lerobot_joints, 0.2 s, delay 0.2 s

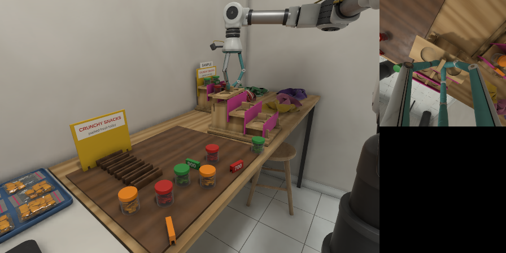R joints 73 67 -68 86 -94 94 -76, 529 -391 199, 0 7 -100, 7 -100 -7, 6, tips 0 -14 199, 5 5 196, -5 5 196. Torso joints 413. Base. Camera 73 414 370, 62 -70 -36, -76 -65 -6
{"j1.pos": 73.4, "j2.pos": 66.7, "j3.pos": -68.1, "j4.pos": 85.8, "j5.pos": -93.8, "j6.pos": 94.1, "j7.pos": -76.3, "grip.pos": 4, "thumb_x.pos": 0.0, "thumb_y.pos": -14.4, "thumb_z.pos": 198.8, "index_x.pos": 4.8, "index_y.pos": 5.1, "index_z.pos": 196.4, "middle_x.pos": -4.6, "middle_y.pos": 5.3, "middle_z.pos": 196.3, "t1.pos": 412.9, "forward.pos": 0.0, "left.pos": 0.0, "turn_left.pos": 0.0}

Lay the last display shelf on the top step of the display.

{"j1.pos": 72.2, "j2.pos": 66.9, "j3.pos": -68.4, "j4.pos": 86.1, "j5.pos": -94.0, "j6.pos": 92.7, "j7.pos": -76.3, "grip.pos": 0, "thumb_x.pos": 0.0, "thumb_y.pos": 0.7, "thumb_z.pos": 194.0, "index_x.pos": -5.4, "index_y.pos": -3.7, "index_z.pos": 191.4, "middle_x.pos": 5.2, "middle_y.pos": -3.7, "middle_z.pos": 191.3, "t1.pos": 412.9, "forward.pos": 0.0, "left.pos": 0.0, "turn_left.pos": 0.0}
